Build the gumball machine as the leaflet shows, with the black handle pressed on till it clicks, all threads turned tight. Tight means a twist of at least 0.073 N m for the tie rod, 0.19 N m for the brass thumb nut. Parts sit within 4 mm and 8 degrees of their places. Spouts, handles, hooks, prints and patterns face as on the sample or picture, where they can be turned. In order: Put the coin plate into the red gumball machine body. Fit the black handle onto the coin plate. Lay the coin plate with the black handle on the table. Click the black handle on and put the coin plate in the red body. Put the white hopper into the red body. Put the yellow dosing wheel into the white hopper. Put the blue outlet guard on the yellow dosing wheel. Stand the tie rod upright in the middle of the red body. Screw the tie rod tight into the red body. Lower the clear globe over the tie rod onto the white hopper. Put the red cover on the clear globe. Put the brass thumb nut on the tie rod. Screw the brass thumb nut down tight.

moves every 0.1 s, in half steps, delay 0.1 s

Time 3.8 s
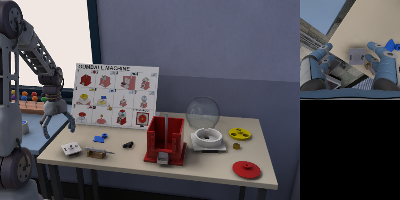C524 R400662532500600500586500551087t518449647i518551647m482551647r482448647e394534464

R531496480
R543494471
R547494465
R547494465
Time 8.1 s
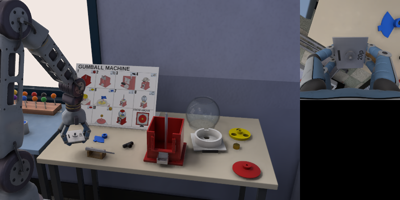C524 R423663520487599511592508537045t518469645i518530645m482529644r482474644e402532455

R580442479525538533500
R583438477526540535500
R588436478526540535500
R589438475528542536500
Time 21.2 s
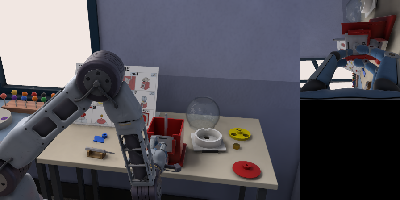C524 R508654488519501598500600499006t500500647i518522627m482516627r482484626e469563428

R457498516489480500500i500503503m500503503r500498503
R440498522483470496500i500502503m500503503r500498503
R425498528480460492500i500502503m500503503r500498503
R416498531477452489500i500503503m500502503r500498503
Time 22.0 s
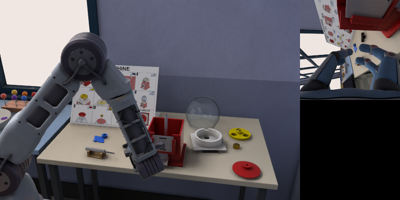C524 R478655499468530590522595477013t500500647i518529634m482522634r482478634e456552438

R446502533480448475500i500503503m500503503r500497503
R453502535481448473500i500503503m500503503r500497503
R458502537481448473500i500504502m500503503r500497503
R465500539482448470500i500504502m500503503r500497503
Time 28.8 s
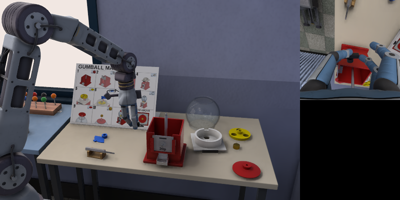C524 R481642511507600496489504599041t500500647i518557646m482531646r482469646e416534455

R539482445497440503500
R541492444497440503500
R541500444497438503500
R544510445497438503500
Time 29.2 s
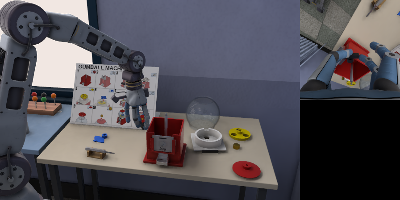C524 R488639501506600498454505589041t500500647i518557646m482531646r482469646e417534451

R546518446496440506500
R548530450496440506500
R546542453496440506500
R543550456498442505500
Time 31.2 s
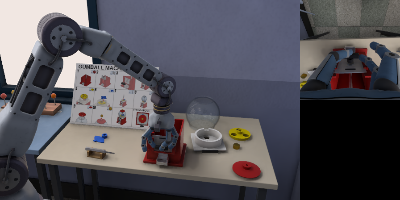C524 R509656489499600497402500520041t500500647i518557646m482531646r482469646e438543455

hold
R501500502
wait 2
R500502500506500498500
R499502498512500498500
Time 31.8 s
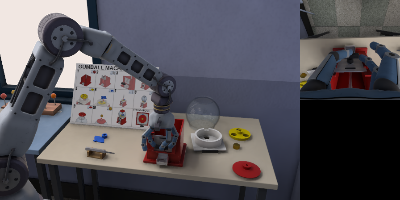C524 R509656490500600498402500520041t500500647i518557646m482531646r482469646e438543455

R500502496519500495500
R499504498524500495500
R499504498528502494500
R499506498528500494500
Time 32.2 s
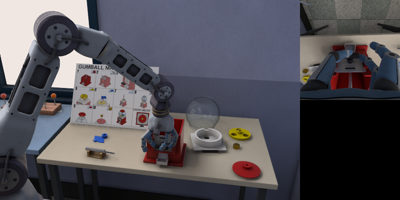C524 R509657489503599514402500520041t501500647i518557646m482531646r482469646e436541451

R499504496526500495500
R499504498524500495500
R499504498520500497500
R500502500516500496500
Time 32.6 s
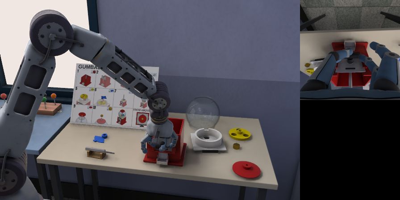C524 R509658489506596528402500520041t501500647i518557646m482531646r482469646e435540447

R500500500510500498500
hold
hold
hold
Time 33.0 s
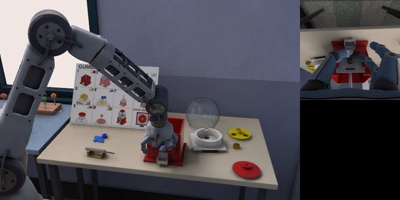C524 R509658489507594533402500520041t501500647i518557646m482531646r482469646e435539446

Ri500504500m500510500r500490500
Ri500505500m500513501r500487501
Ri500513497m500513501r500487501
Rt501500500i500513496m500513500r500487500
Rt501500500i500513496m500513499r500487499
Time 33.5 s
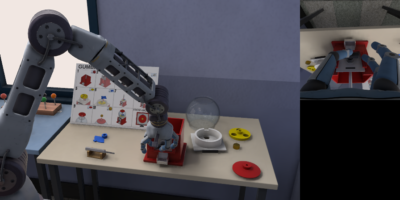C524 R509658489507594534402500520049t500500647i518565645m482543647r482457647e435539446

Ri500511496m500513499
Ri500508497m500513498
Ri500507498m500513498r500498500
Rm500513497
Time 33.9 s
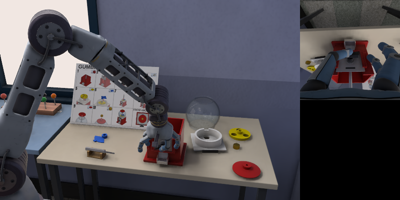C524 R509658489507594534402500520062t501500647i518578641m482558646r482446646e435539446

Ri500504499m500513496
Ri500504499m500512496
Ri500505498
Rm500506499
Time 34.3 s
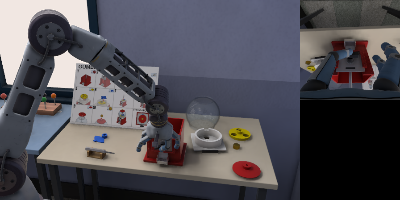C524 R509658489507594534402500520068t501500647i518584640m482573642r482446647e435539446

Ri500504498m500504499
R501502502494500502500i500504499m500504499
R501502502488500502500i500503499m500504499
R501502504480500503500i500503499m500504499
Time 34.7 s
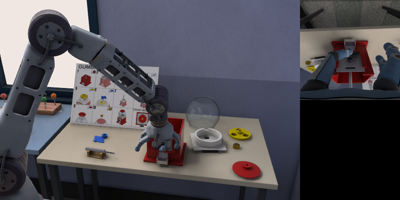C524 R509658489506594533402500520072t501500647i518588638m482578641r482446647e435540446

R500502504474500505500i500505498m500504499
R502502506472500506500m500504499
R502502506470500507500i500505497
R504502505478500508500i500505496m500504499
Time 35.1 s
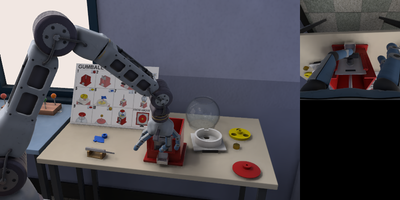C524 R509658490503599517402500520078t501500647i518594636m482583640r482446647e436541450

R503502503487500516500m500504499
R504500500495502526500m500504499
R507502502498502535500m500504498
R506502500501508538500m500505497
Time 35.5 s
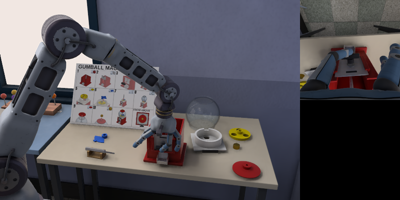C524 R509659490489599505403488521083t501500647i518599632m482589638r482446647e445547455

R506504498505514537500m500505497
R504502499506514528500
Rm500503498
R500500500501502504500m500503498
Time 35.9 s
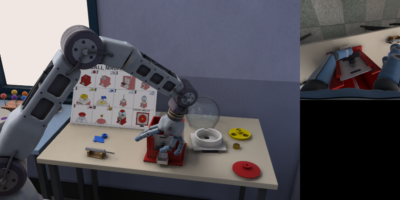C524 R510659490468594510410467527083t501500647i518599632m482594635r482446647e453553455

Rm500503498
hold
R500500500502508506500m500502499
R502500499506520515500m500502499
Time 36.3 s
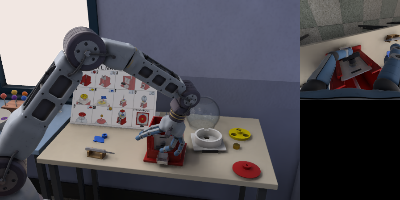C524 R510659490468594510410466528083t501500647i518599632m482597633r482446647e454553455

R504502499507530519500
R501502497507536514500
R499500498505540507500
R499498496501542504500
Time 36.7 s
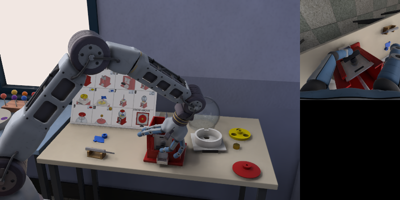C524 R510659490461589522422455544083t502500647i518599632m482599632r482446647e456554451

R499500496501542502500
R499500496500542500500
R497500497499542498500
R496500500500542500500
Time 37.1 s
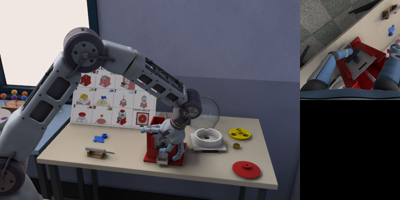C524 R510659489469589533439455565083t502500647i518599632m482599632r482446647e453550448

R497500499500532500500
R500500500500516500500
R500500500
hold
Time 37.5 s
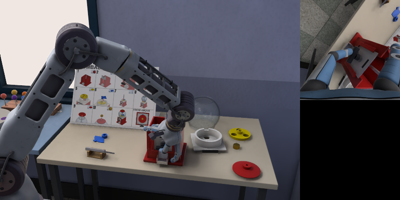C524 R509659490475589538452455575083t502500647i518599632m482599632r482446647e450548447

hold
R500500500500516500500
R498500501500532500500
R497498499500542500500
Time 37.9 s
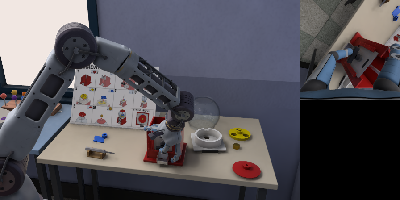C524 R510659489478589540457455578083t502500647i518599632m482599632r482446647e449547446

R497500499500542500500
R497500499499542498500
R496500501497542499500
R496500501493540498500
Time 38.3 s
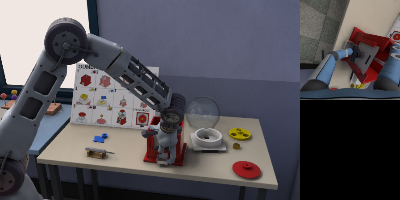C524 R509659489491589544482455587084t501499647i518599632m482599632r482446647e443543444

R496500501491536499500
R498500501496524500500
hold
hold
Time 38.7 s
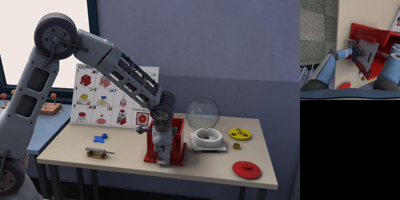C524 R509659490500591542501458591084t501499647i518599632m482599632r482446647e439541444

hold
R499500503489510500500
R498498505479522501500
R498496507471526502500
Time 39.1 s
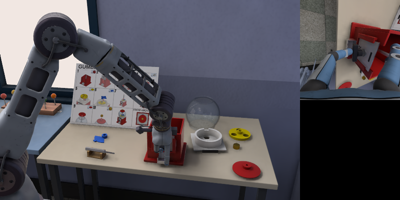C524 R509659489501592540504460592084t501500647i518599632m482599632r482446647e438541445

R500496506470522505500
R501498504479514501500
hold
hold
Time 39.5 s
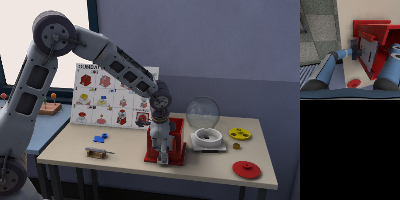C524 R509659490504597522518478596085t501499647i518599632m482599632r482446647e436541449

hold
R500500504485500506500
R500498506471502509500
R503500507466502506500
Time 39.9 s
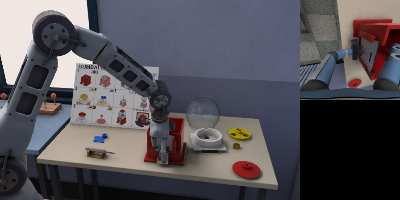C524 R509659490503599515519485597084t501499647i518599632m482599632r482446647e437542452

R503498503474502503500
hold
R501500502
hold
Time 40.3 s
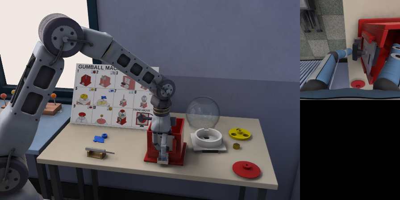C524 R509658490500600500521500598085t501499648i518599632m482599632r482446647e439543455

hold
hold
R501498502
R501496502
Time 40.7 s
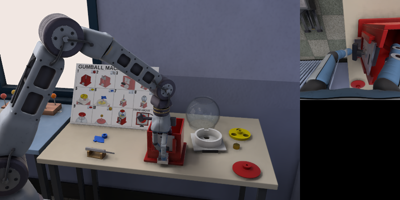C524 R509658491500600500520500598085t501498648i518599632m482599632r482446647e439543455

R501496502
R501496502
hold
hold
